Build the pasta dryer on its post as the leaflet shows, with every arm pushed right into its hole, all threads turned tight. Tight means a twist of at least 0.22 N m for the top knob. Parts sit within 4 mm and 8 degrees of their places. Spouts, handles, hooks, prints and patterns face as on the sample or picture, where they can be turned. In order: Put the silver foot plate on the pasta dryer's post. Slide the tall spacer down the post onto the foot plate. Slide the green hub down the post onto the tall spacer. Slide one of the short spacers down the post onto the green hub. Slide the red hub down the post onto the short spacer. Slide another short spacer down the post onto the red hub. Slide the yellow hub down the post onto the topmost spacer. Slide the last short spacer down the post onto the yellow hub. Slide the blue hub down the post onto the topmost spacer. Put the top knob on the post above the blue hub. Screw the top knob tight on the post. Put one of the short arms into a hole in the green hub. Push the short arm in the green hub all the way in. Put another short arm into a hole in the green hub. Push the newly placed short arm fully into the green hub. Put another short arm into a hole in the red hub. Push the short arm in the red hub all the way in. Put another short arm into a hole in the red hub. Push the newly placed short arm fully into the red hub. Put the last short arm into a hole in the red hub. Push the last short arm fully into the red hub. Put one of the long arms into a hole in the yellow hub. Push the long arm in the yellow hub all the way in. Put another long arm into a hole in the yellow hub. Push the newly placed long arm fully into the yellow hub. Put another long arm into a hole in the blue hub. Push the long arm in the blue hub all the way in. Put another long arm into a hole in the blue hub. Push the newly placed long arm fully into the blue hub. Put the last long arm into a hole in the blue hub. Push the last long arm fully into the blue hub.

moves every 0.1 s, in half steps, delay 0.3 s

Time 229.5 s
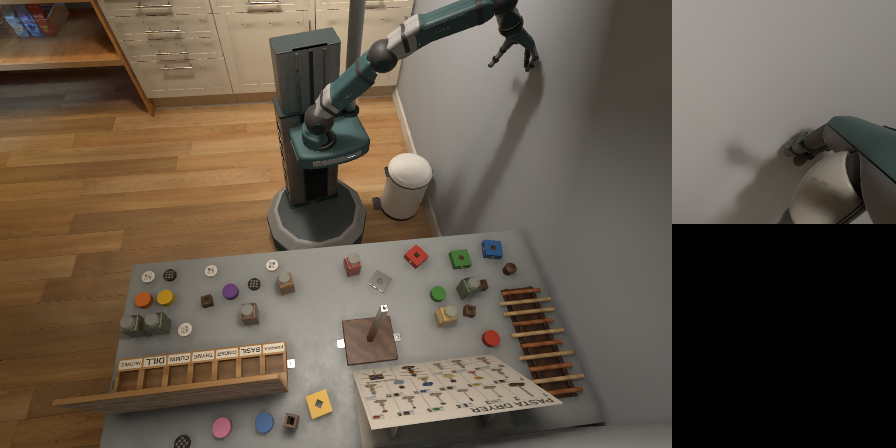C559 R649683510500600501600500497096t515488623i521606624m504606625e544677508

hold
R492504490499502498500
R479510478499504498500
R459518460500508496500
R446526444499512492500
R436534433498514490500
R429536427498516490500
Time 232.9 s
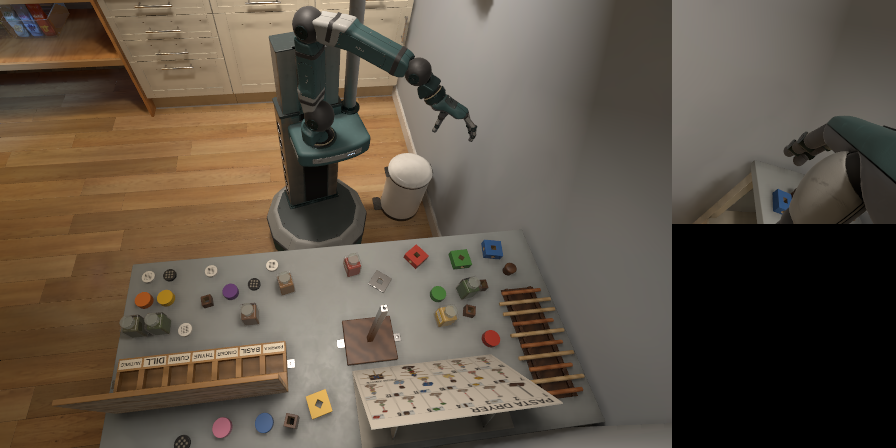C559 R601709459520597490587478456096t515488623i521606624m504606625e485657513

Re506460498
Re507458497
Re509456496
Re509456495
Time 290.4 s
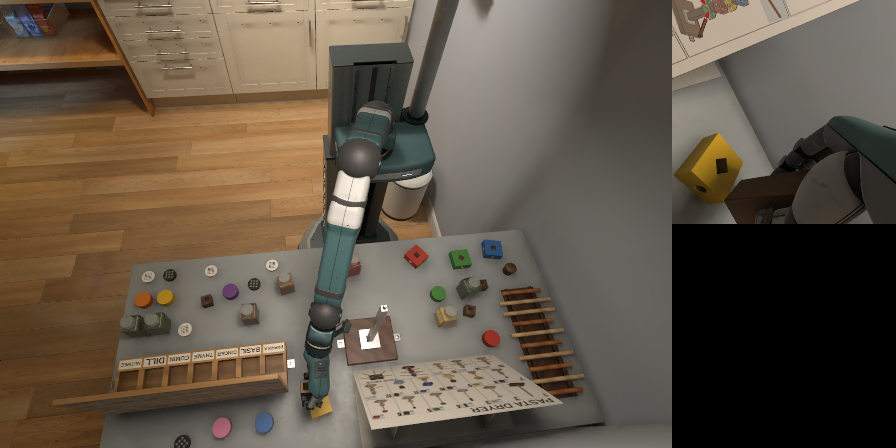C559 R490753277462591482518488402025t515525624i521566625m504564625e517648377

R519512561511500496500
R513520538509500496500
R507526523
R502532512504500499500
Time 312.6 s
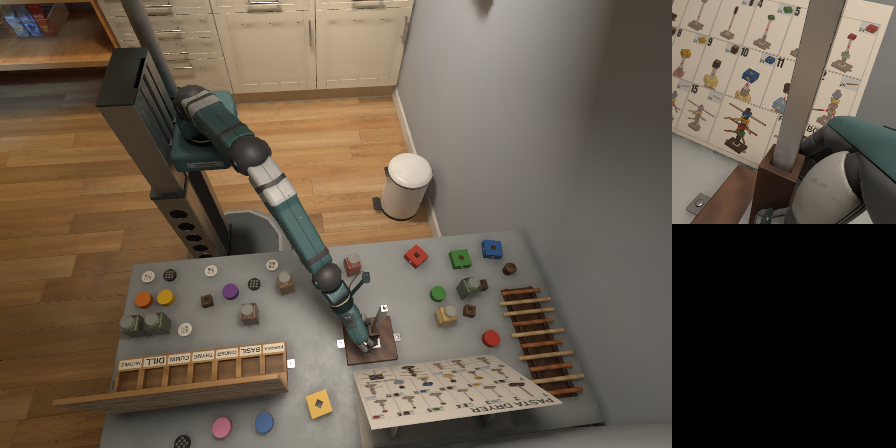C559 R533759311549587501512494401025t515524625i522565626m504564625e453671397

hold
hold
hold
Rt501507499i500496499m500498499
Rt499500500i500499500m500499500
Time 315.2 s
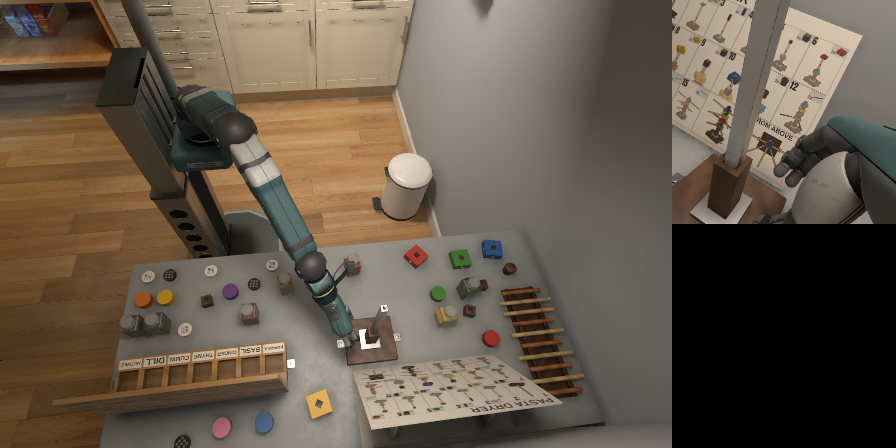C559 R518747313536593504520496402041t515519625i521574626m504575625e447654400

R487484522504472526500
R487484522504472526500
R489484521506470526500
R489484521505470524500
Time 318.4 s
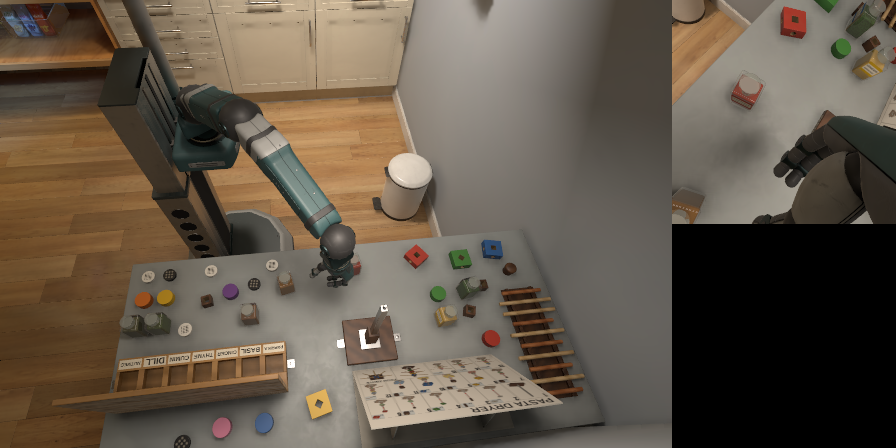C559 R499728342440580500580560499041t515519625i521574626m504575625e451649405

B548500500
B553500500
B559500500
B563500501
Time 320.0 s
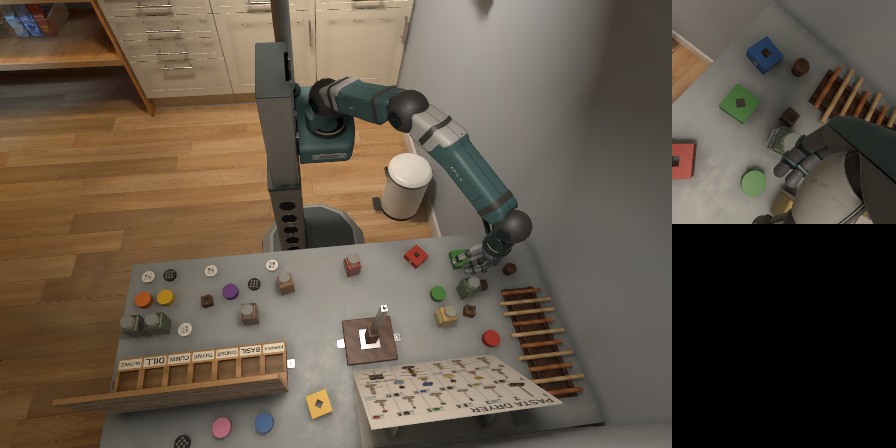C559 R599728353440580500580560499041t515519625i521574626m504575625e548649415

B554500500
B548500500
B541500500
B534500500
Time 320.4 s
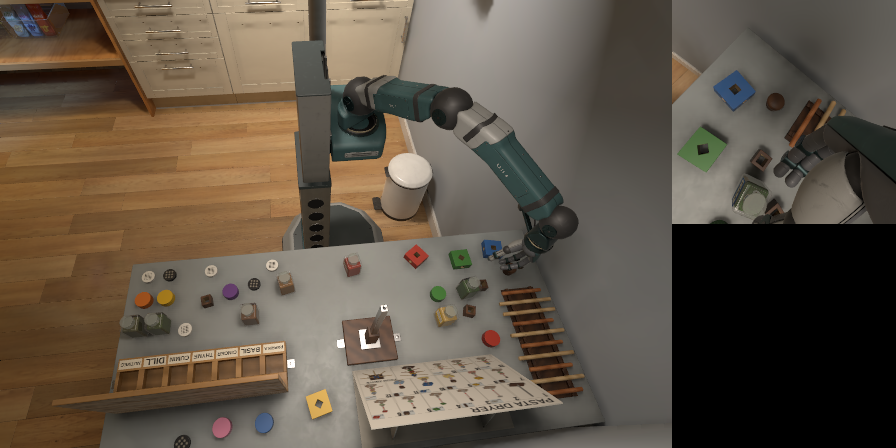C559 R625729355440580500580560499041t515519625i521574626m504575625e575649418

B526500500
B519500500
B511500500
hold
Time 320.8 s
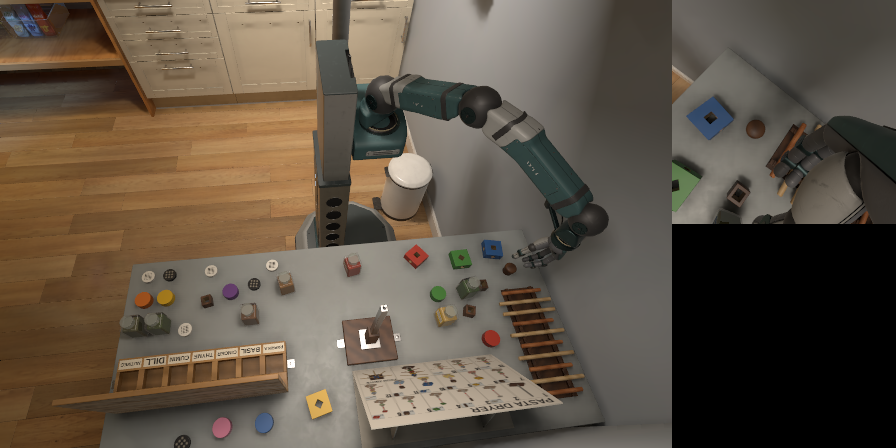C559 R641729357440580500580560499041t515519625i521574626m504575625e592649420

hold
hold
hold
hold
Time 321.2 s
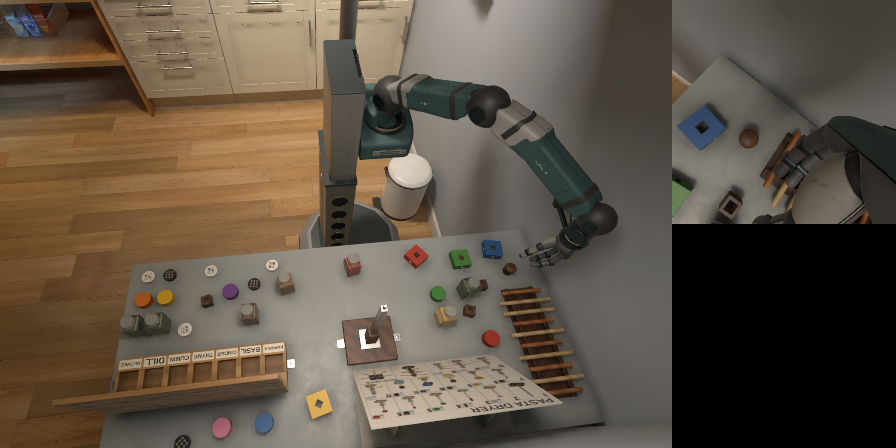C559 R645729358440580500580560499041t515519625i521574626m504575625e598649421

R497506503503492503500t500491500i500509500m501509500
R494510507507484506500t500484500i500517500m501516500
R493516509509478507500
R494516511509476507500m500509500
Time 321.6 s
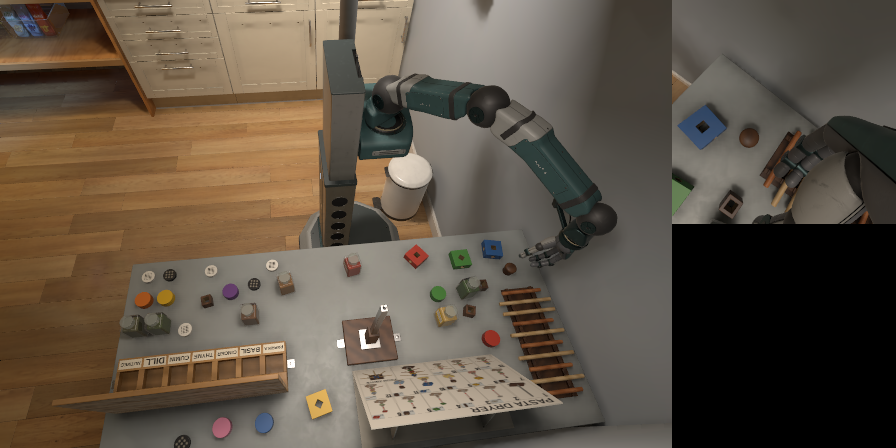C559 R645729358440580500580560500041t515518625i521575626m504575625e597649421

R490520512511474506500
R488520513514470508500
R489524515516468509500
R489522515516466509500
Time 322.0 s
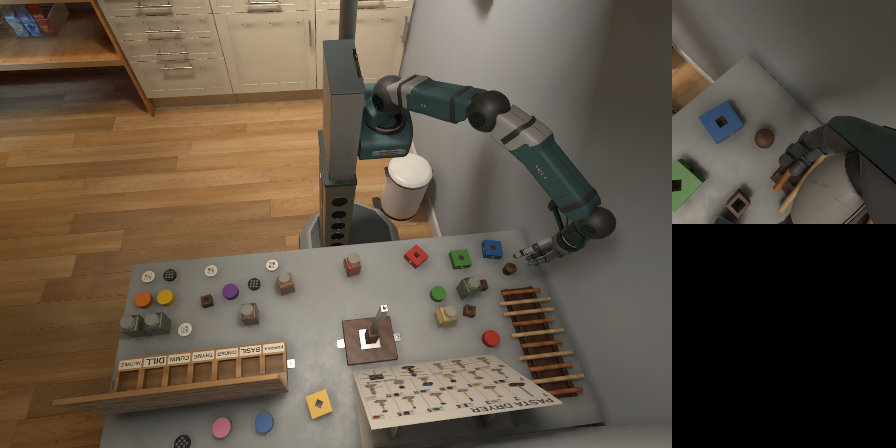C559 R643732359437577495576563516073t515503625i521591626m504591625e599652420

R489524515517468506500
R488522513517468506500
R486524514519468505500
R486522514519468505500
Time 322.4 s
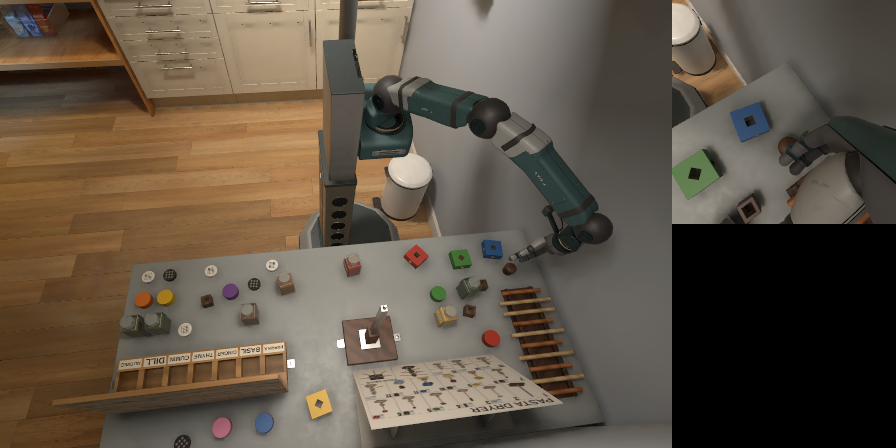C559 R641736362434575488566564540074t515502625i521591626m504591625e601657419

R486522514519468504500
R488522513520470503500
R486522514520470503500
R487522516522470502500
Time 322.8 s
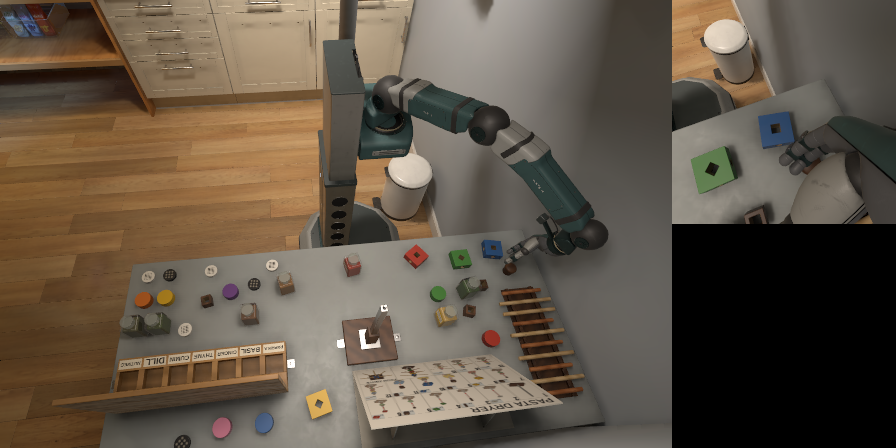C559 R638741365435574483552559561074t515502625i521591626m504591625e602662418

R487522516522470502500
R486524514524470501500
R487522511523472500500
R486522514523472500500
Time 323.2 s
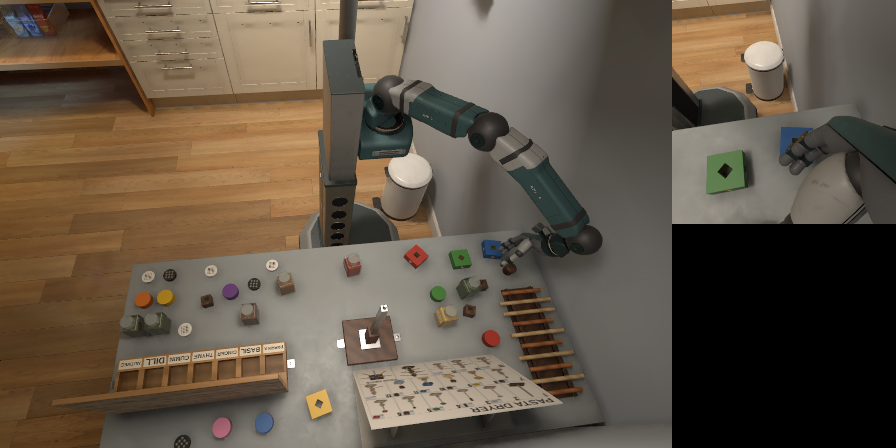C559 R635745367438576480535549579074t515502625i521591626m504591625e603666417

R486522514525472499500
R486522514525472499500
R487522511525474497500
R487522511526474496500
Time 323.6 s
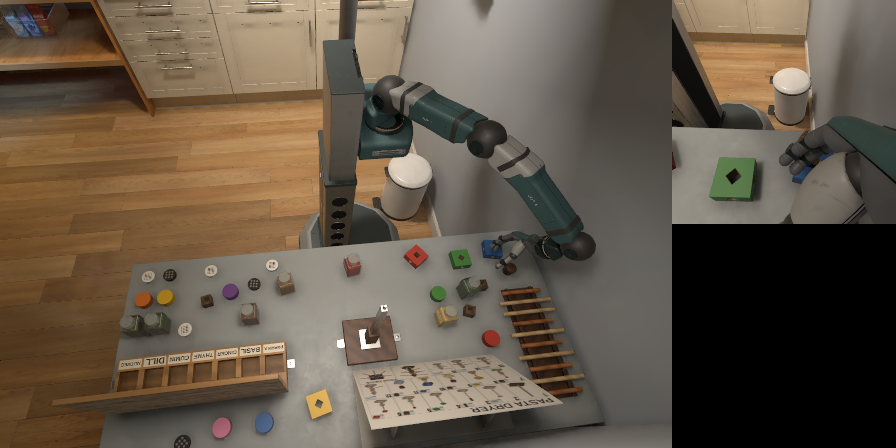C559 R632750370442579481518535592074t515502625i521591626m504591625e604672416

R485522512526476496500
R485522512526476496500
R489520511525480497500
R491516510520484497500
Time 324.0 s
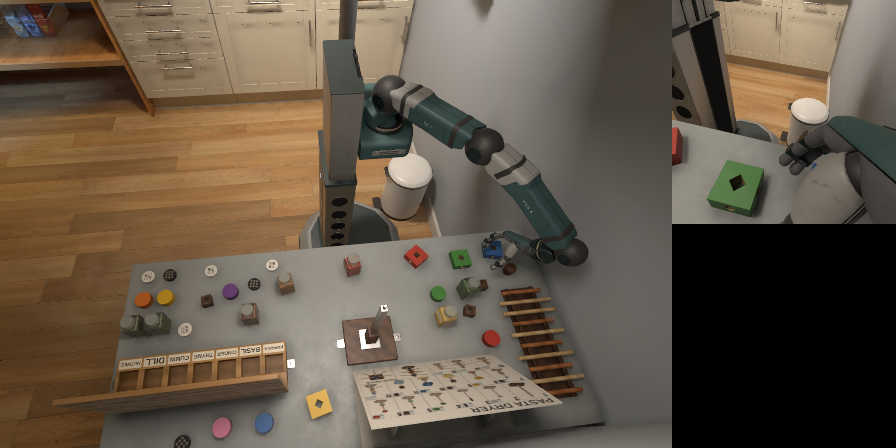C559 R630755373447584486500516599074t515502625i521591626m504591625e605678415

R492514507518486497500
R491512505516488496500
R495508504510494498500
hold
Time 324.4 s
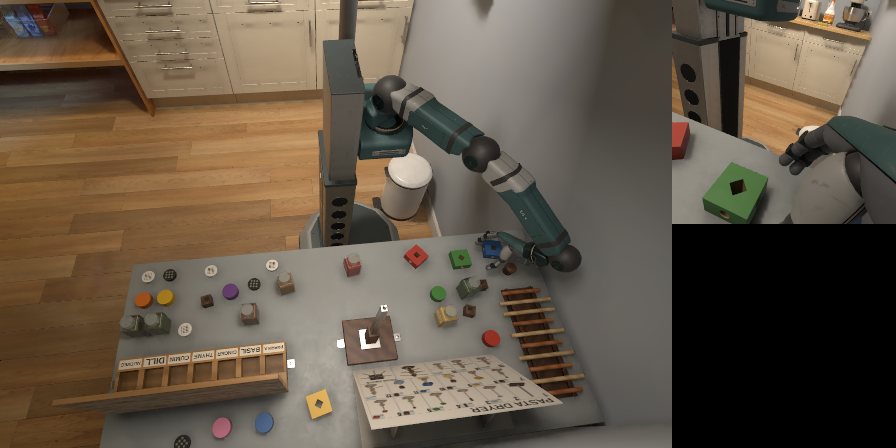C559 R628759375451587493487501599074t515502625i521591626m504591625e605685414

R501500502500500500500
hold
hold
R485504501500502500500
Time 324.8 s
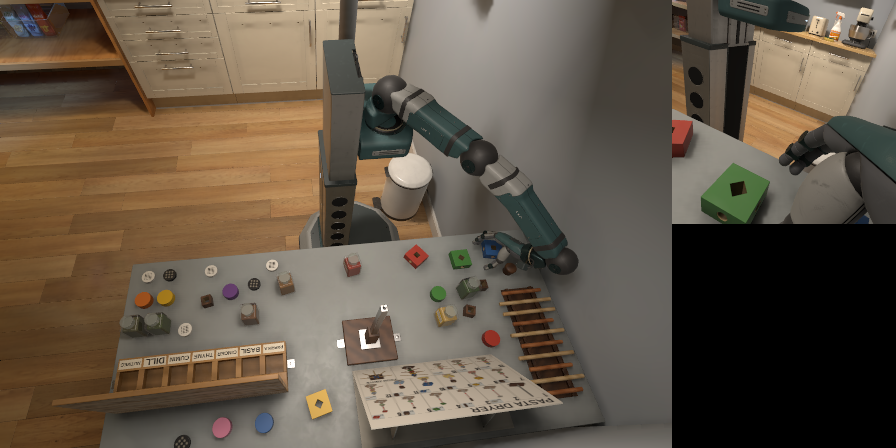C559 R627760376452588496483495598074t515502625i521591626m504591625e605688414

R470510505499504498500
R452518510501506497500
R449522511501506497500
R456524508
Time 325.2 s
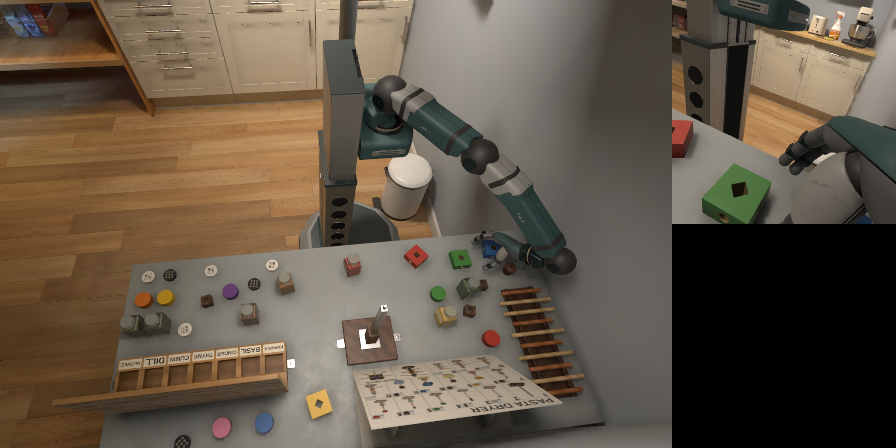C559 R625761376452588497483495598074t515502625i521591626m504591625e605687414

R468524506499504498500
R482526503
R490528502500502500500
R497530499
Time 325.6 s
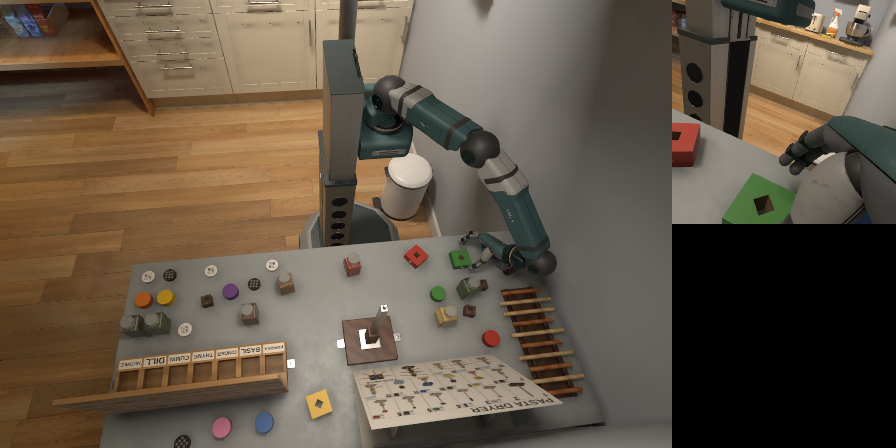C559 R616766378454589499487495599074t515502625i521591626m504591625e601677412

R500526500
R501516502
hold
R500500500
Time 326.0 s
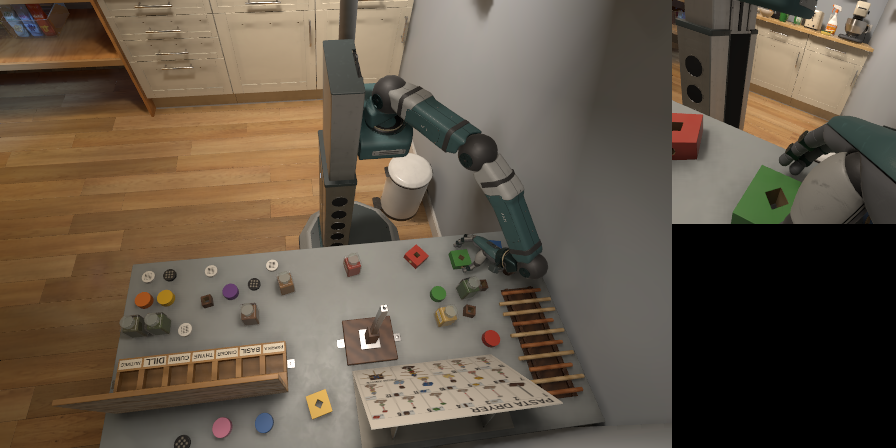C559 R614771378454589499488495599074t515502625i521591626m504591625e600679411

hold
Rt500504500i500497500m500495500
hold
Rt500504500m500495500
Rt500504500i500497500m500495500
Rt500504500m500495500
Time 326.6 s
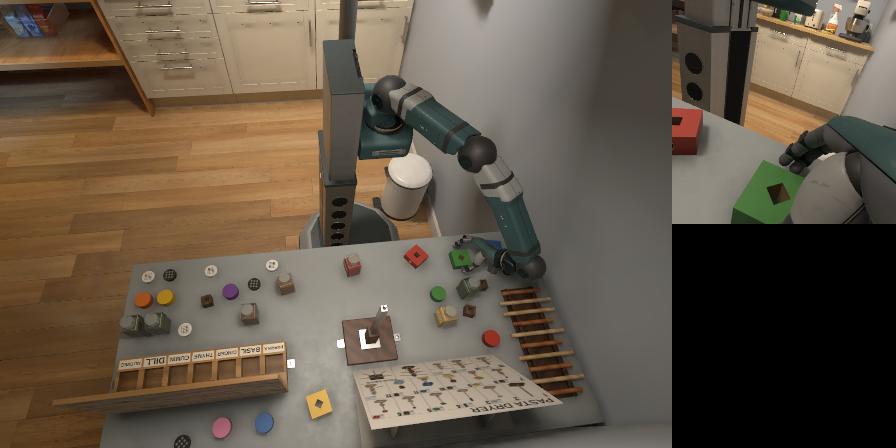C559 R614773378454589499488495599073t515503625i521591626m504591625e600681411

Rt500504500i500497500m500495500
Rt500504500i500497500m500495500
Rt500504500m500495500
Rt500499500i500497500m500498500
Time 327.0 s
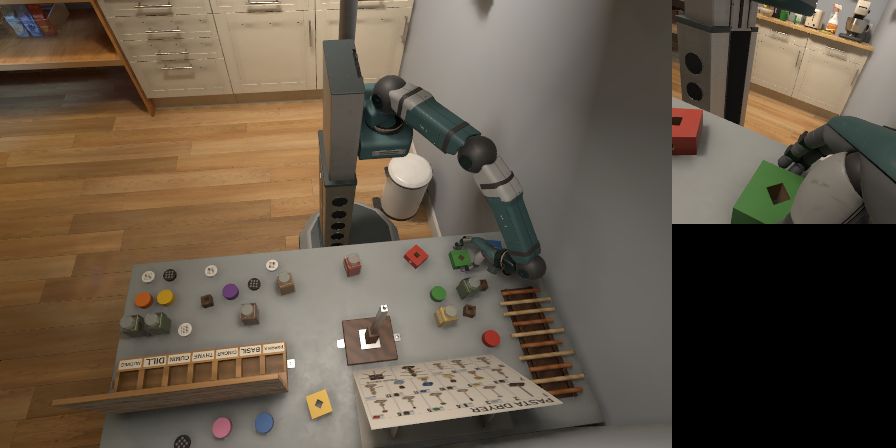C559 R614773378454589499488495599062t515508625i521587626m504584625e600681411

Ri500496500m500500499
Rm500501500
Ri500496500
Ri500495500
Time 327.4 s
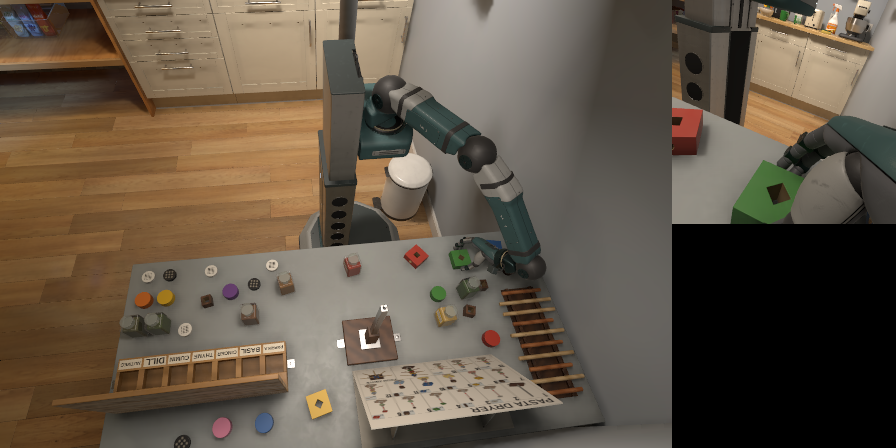C559 R614773378454589499488495599057t515510625i521584626m504580626e600681411

hold
Rt500505500i500498500m500498500
Rt500511499i500496499m500496499
R500496500t501515499i500494499m500495499
R500480500i500492499
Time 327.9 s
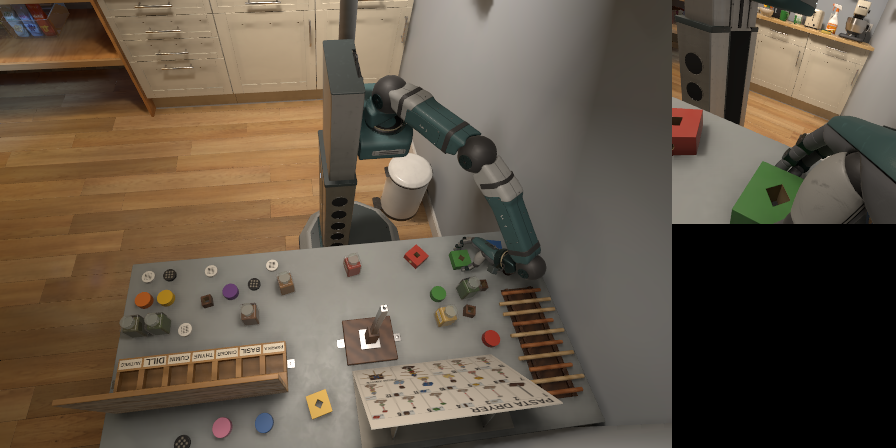C559 R614773378454589499488495599057t515508625i521579626m504581626e600681411

R500460500t501514499i500489499m500494499
R496442500496504501500
R491438499493508503500
R482444498485516506500
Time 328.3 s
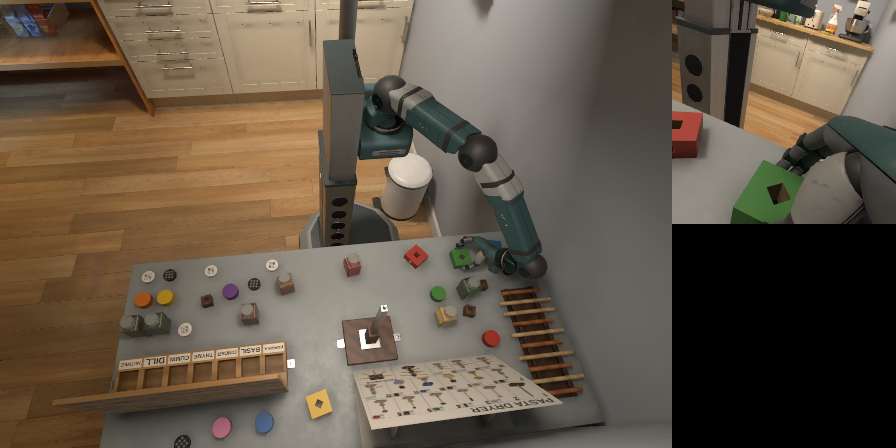C559 R614770378454589499488495599053t515511624i521579626m504579625e600680411

R478456498479522506500
R473464497475526507500
R471466498475528507500
R471466498475530507500
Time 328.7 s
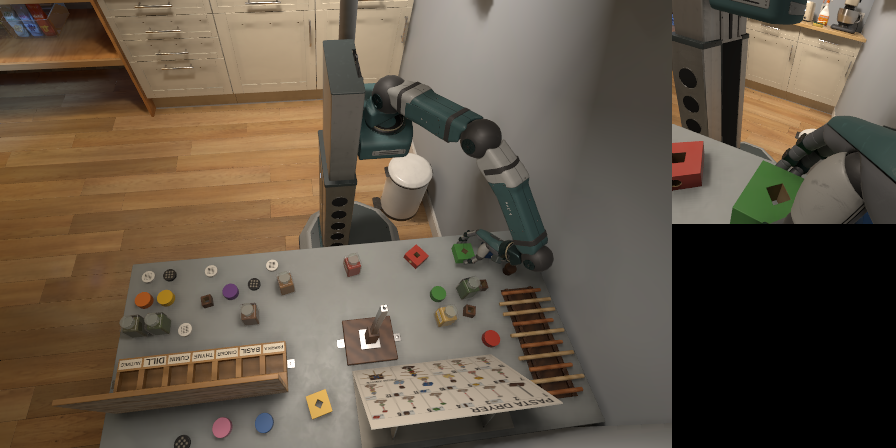C559 R612759378451587496496502600052t515511624i521578626m504579625e598668412

R473466496477530507500
R473466496477530507500
R473468496479532506500
R473468497479532506500
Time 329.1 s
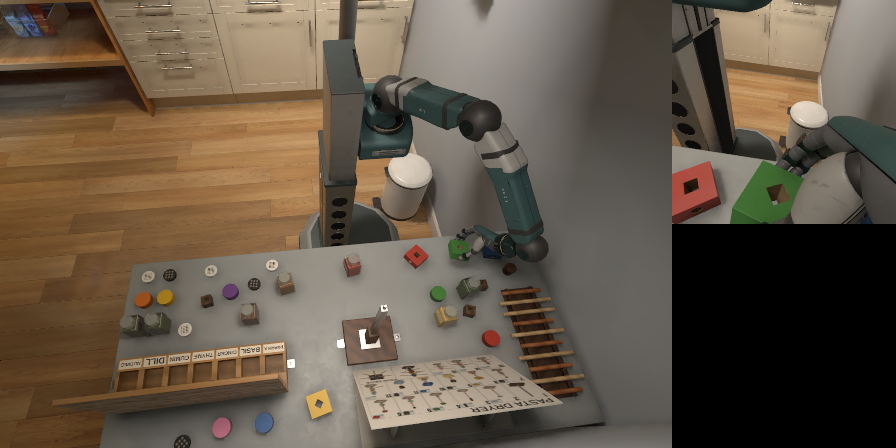C559 R606752377446584491515521597052t515511624i521578626m504579625e593655414

R473466496479532506500
R473466496479532506500
R473466496481534505500
R473468496480534503500
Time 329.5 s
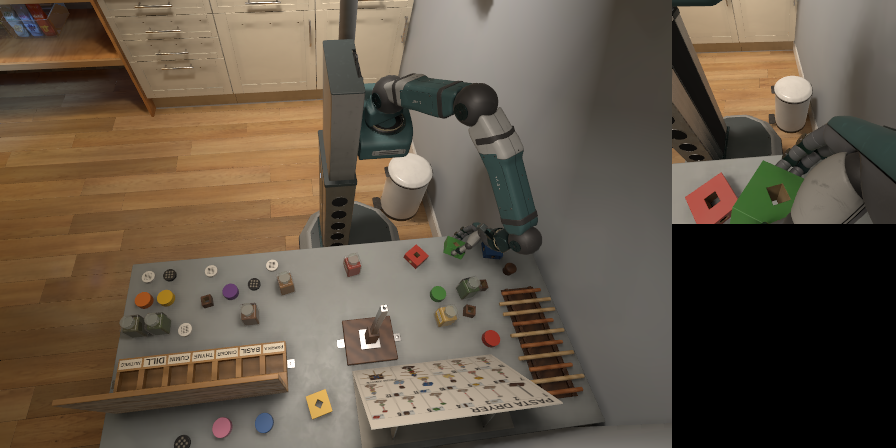C559 R601746376441580490532534588052t515511624i521578626m504579625e587645417

R473468496480534503500
R473468497482534503500
R475468497482534503500
R474468495482534503500
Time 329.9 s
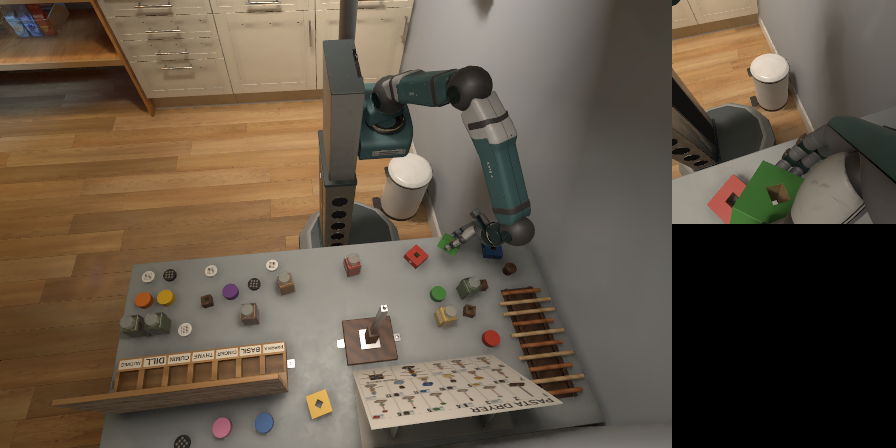C559 R594738375436576494552549570052t515511624i521578626m504579625e581636420

R473468496484534502500
R473468496484534502500
R474468495484536502500
R474468495483536500500
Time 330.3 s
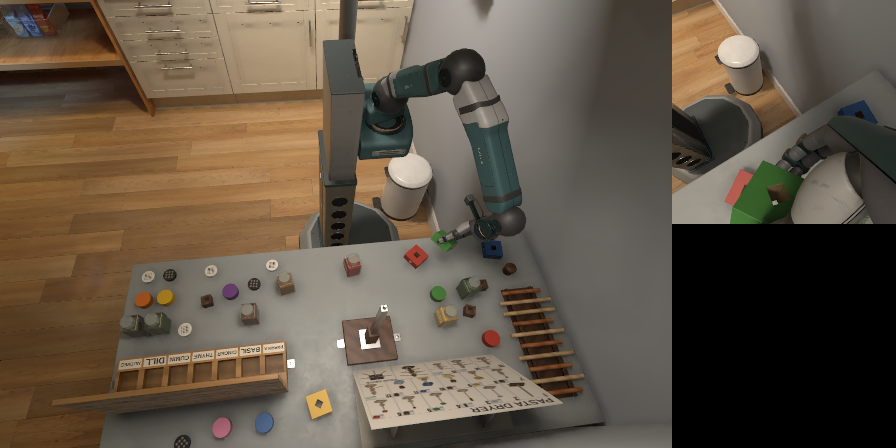C559 R589732375434575500566558548052t515511624i521578626m504579625e575629424

R474468495483536500500
R474468495485536499500
R474468495485536499500
R474468495485536499500
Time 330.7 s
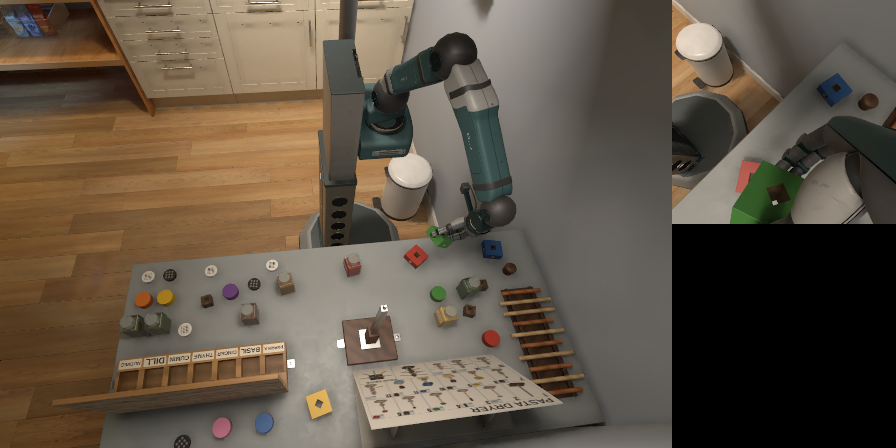C559 R583725374434575508574563523052t515511624i521578626m504579625e569623429

R473468496485536499500
R473468496487536499500
R474468495486536497500
R474468495486536497500
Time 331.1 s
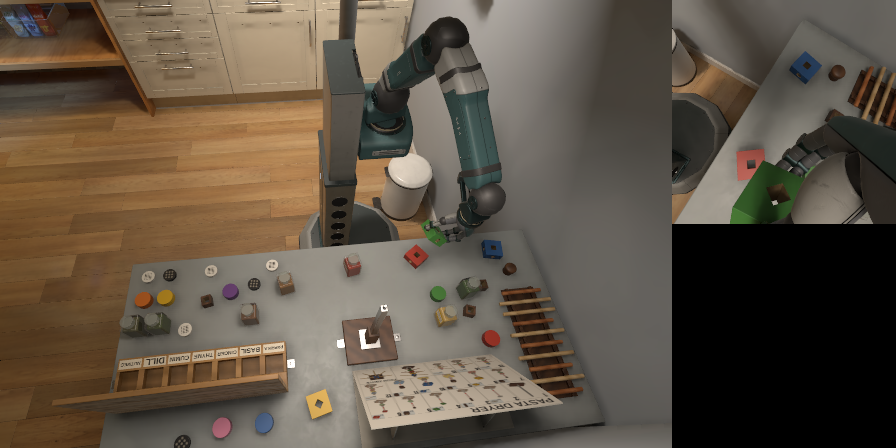C559 R578719373438576517577564496052t515511624i521578626m504579625e564618435

R473468496486536497500
R473468496486536497500
R473468496486536497500
R473468496486536497500
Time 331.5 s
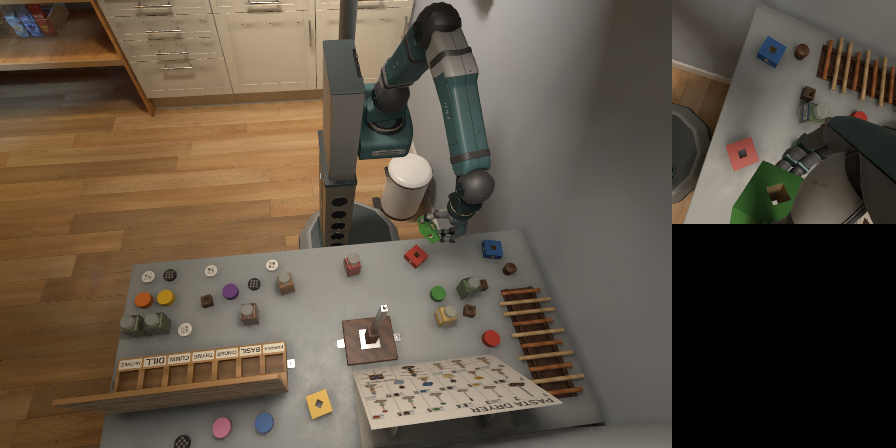C559 R572712372444579524573561470052t515511624i521578626m504579625e559614441

R471468496485536495500
R471468496485536495500
R471468496487536494500
R471468496487536494500
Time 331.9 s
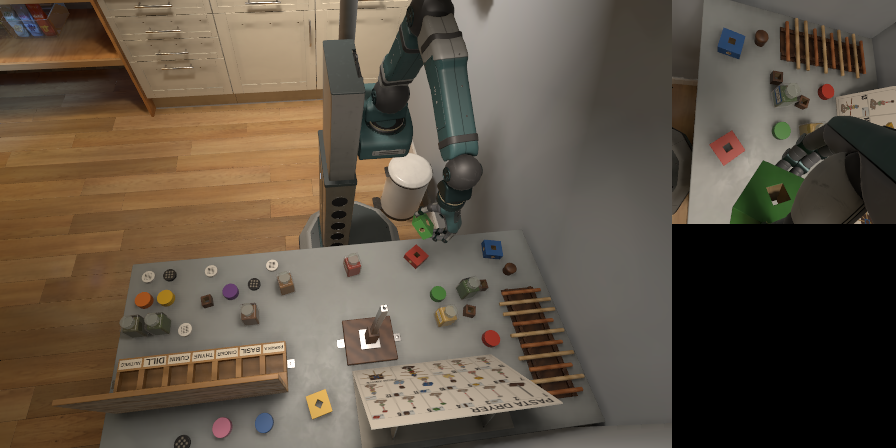C559 R567706372454584529564554446052t515511624i521578626m504579625e555610448

R471470496487536494500
R471470496486536492500
R468468495486536492500
R469468493486534492500
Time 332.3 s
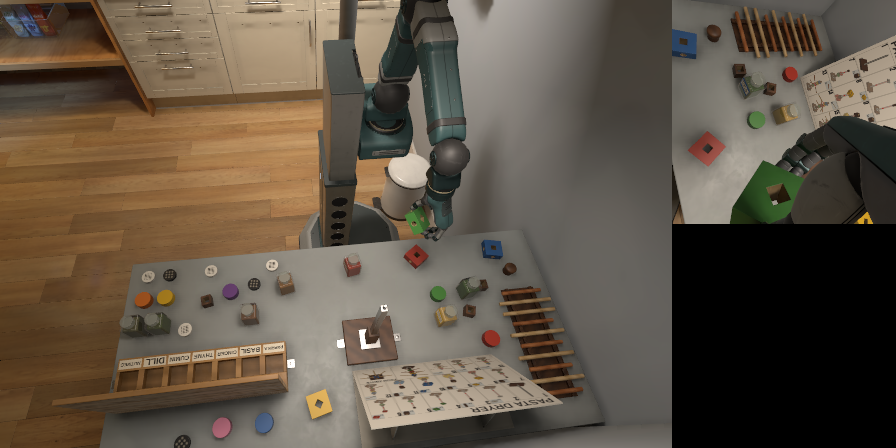C559 R562700371466589532549545426052t515511624i521578626m504579625e552608455

R469472491486534492500
R467474487486536492500
R465476481486536491500
R465478475486536491500
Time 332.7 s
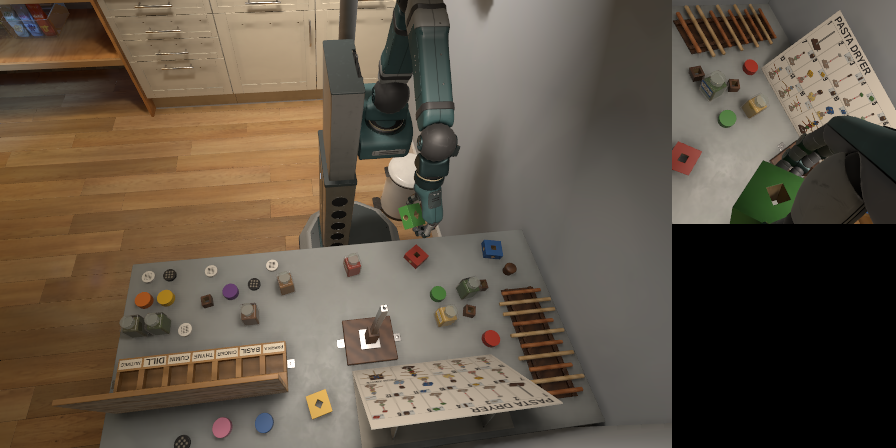C559 R556694370479593530531535412052t515511624i521578626m504579625e550606461

R465480471486534491500
R463484465486534491500
R463486459483534489500
R460490451483534489500
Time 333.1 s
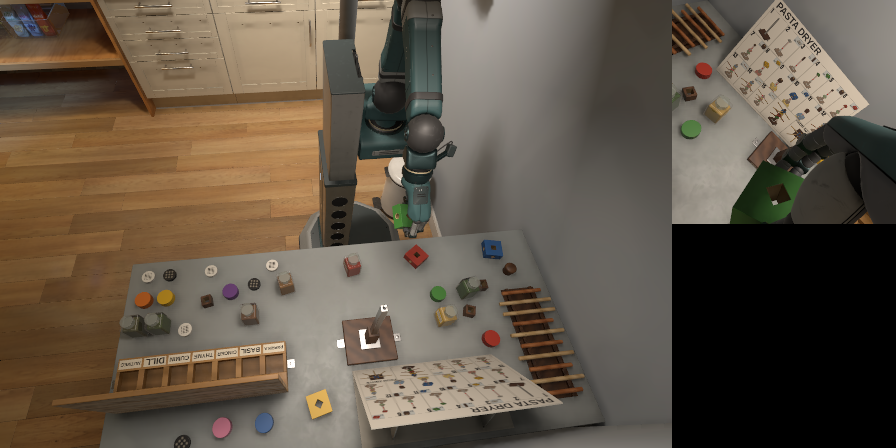C559 R550689365493597524509525404052t515511624i521578626m504579625e549605465

R459492443483534489500
R456496436485534489500
R456498429484534487500
R455500427482532488500
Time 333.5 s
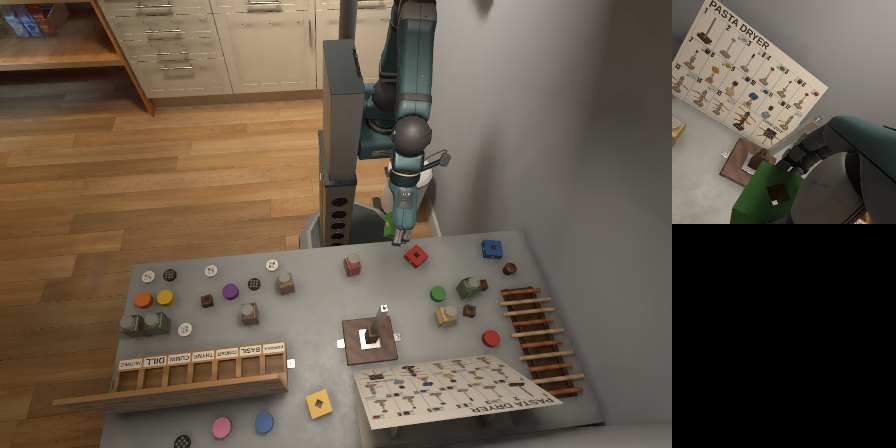C559 R543686356505599513487514402052t515511624i521578626m504579625e548606463

R458500430482530488500
R470500456488520492500
hold
hold
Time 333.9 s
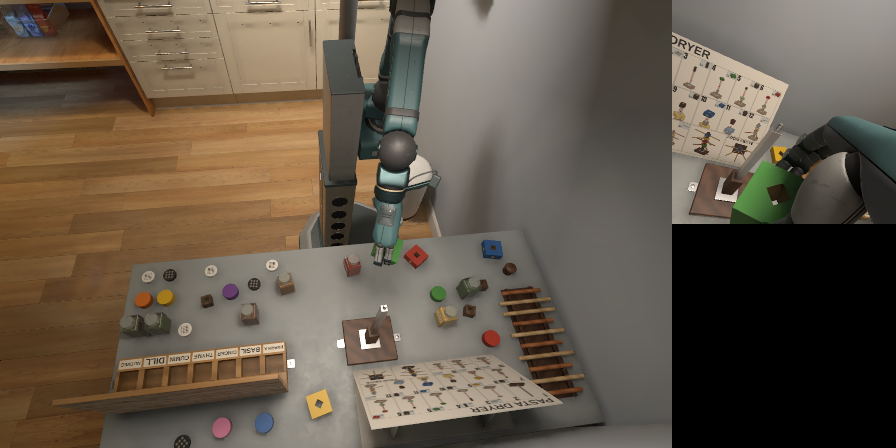C559 R535686341516599500465506406052t515511624i521578626m504579625e546608454

hold
R500500500t502514498
hold
R492500484495506498500
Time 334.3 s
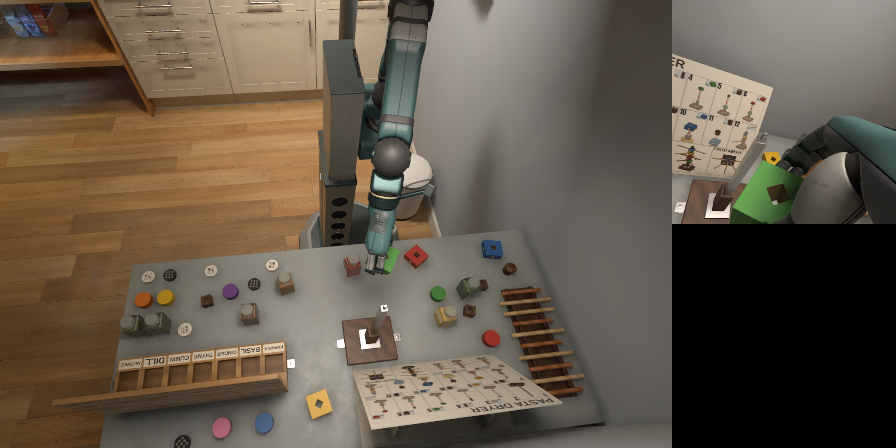C559 R533686337519598495459503409052t515511624i521578626m504579625e545609451

R474500454488518492500
R458500430482528486500
R455502421481530484500
R456500425481528484500
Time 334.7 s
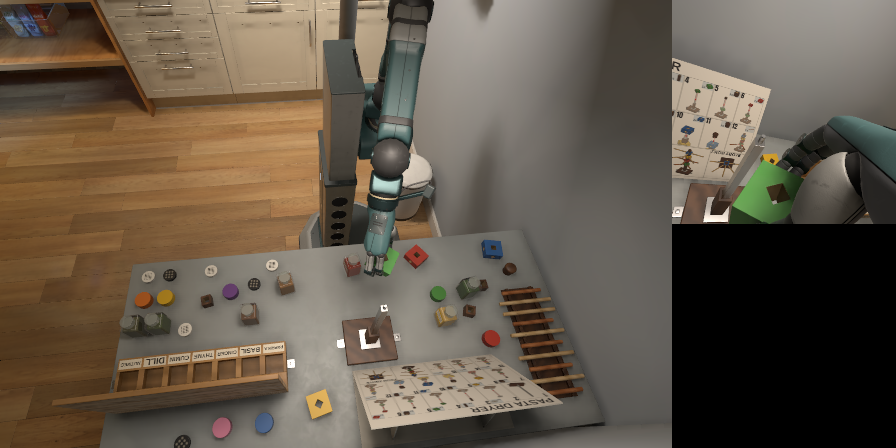C559 R532686335520598492457502410052t516511624i521578626m504578625e545609450

R458500430481526484500
R464500439482522486500
R472500455486516491500
R483500472492510495500
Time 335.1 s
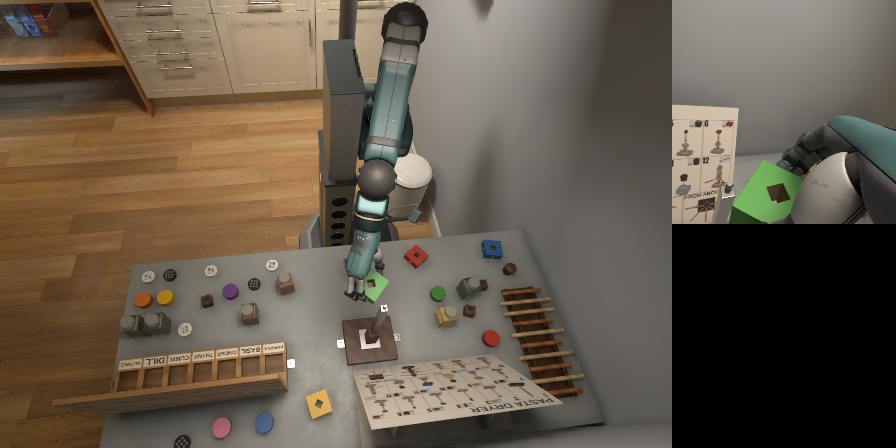C559 R524686320527594478442497419052t516511624i521578626m504578625e541614440

R491498488495504498500
Rt500514499
hold
hold
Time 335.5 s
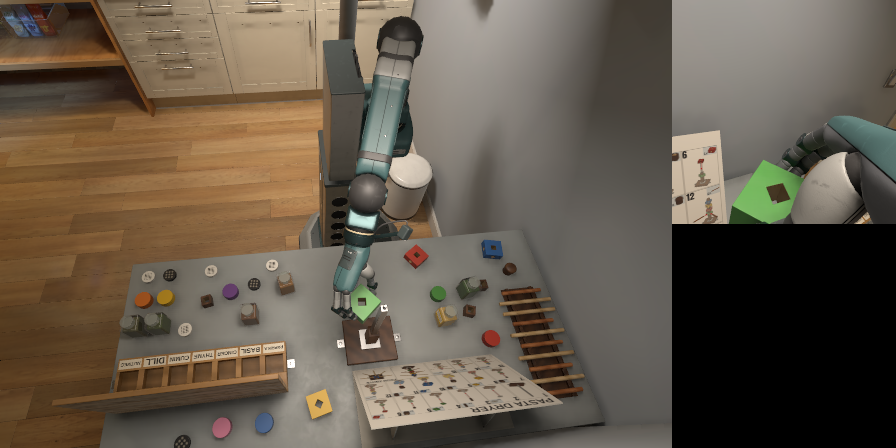C559 R519686309531589465432495427052t516511624i521578626m504578625e539618434

hold
R519502504500498500500
R536502505500494500500
R553502505500490500500
R560502505499490503500
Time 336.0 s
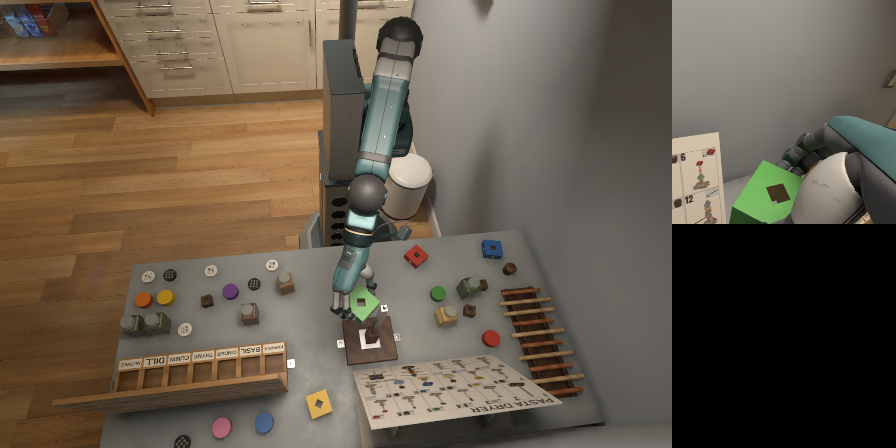C559 R518686309531588465432494427052t516511624i521578626m504578625e539618434

R551508504498490501500
R540510504500492500500
R522518502
R509522501
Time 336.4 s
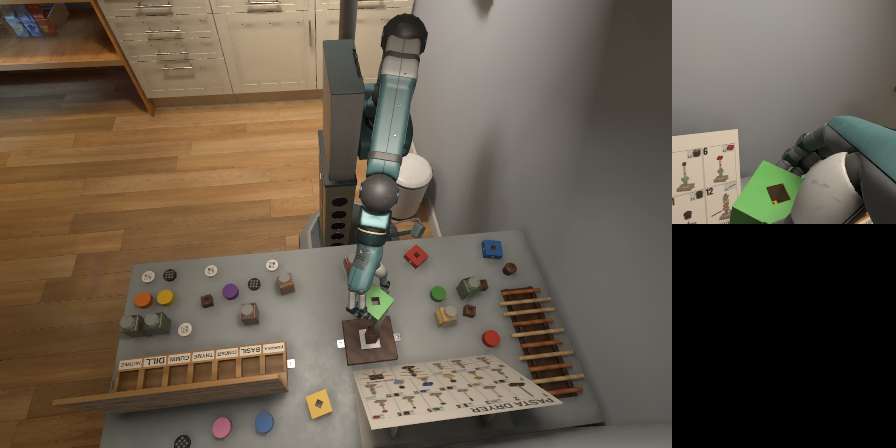C559 R527687310532588466436494424052t516511624i521578626m504578625e541616435

R502524499
R502522499
R502514499
hold
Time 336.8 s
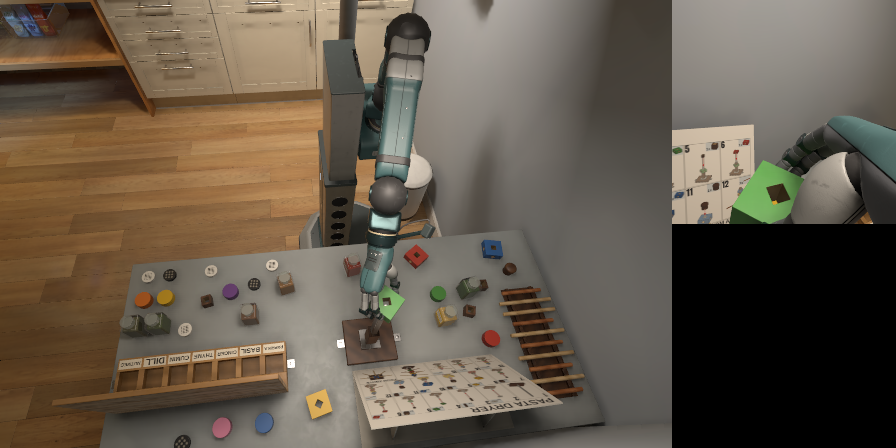C559 R533690311533589467438494421052t516511624i521578626m504578625e543617435

hold
hold
R500502500
R500506500
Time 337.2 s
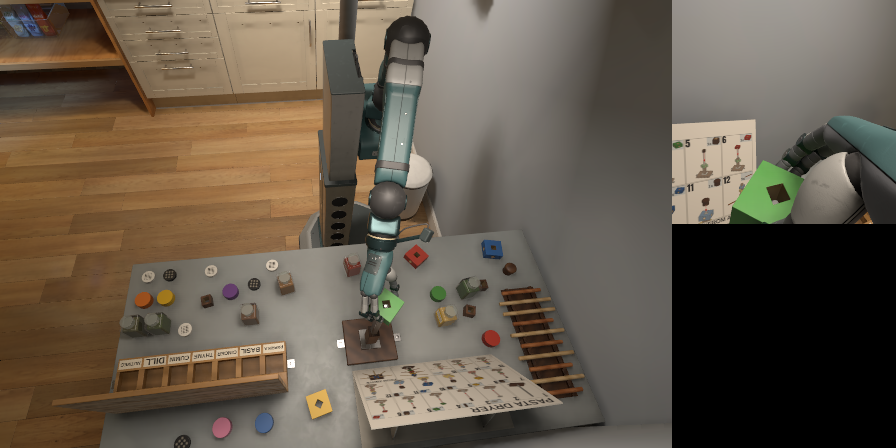C559 R533693311533589467438494421052t516511624i521578626m504578625e543617434

R501508502
R501508502
R500508500t499514499
R500510500
R500512500
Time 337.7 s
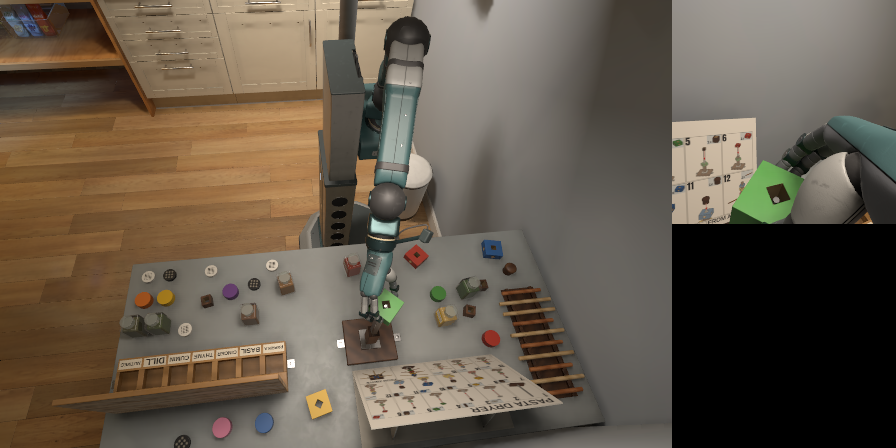C559 R533694311533589467438494421052t516511624i521578626m504578625e543617433

R500510500
R500506500
hold
hold
